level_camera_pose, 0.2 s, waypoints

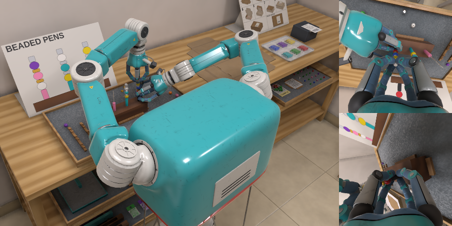R -80 830 1087, -84 54 -9, 45 59 -67, 11, tips 0 -11 123, 11 0 123, 0 14 123, -13 0 123. L -85 752 1086, 1 100 0, 2 0 -100, 7, tips 0 11 123, 10 0 123, 0 -10 123, -10 0 123. Base. Camera 930, 4 65 76, 100 -6 0
R480707522416554491545559433011t500500500i500500500m500500500r500500500 L479688522501600500502500400007t500500500i500500500m500500500r500500500 B500500500

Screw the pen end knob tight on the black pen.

R480707522416554491545559433000t500507496i489501494m500487494r510501494 L479688522501600500469500405000t500494496i490500495m500509495r509500495
